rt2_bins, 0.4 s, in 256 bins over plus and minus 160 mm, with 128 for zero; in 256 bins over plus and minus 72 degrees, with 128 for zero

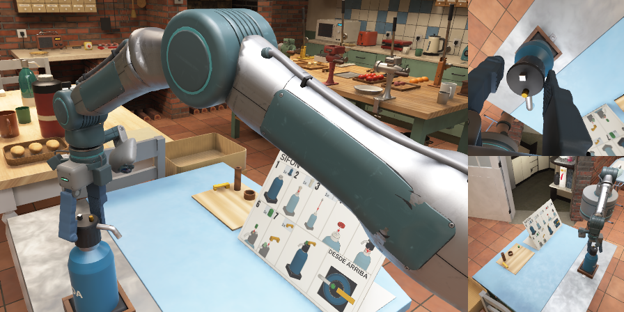R 339 -660 1043, 0 0 -100, -76 -65 0, 64. Base. Camera 359 76 1496, -38 -83 -40, -91 41 3

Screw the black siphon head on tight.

0 138 121 147 128 128 187 73 128 128 128
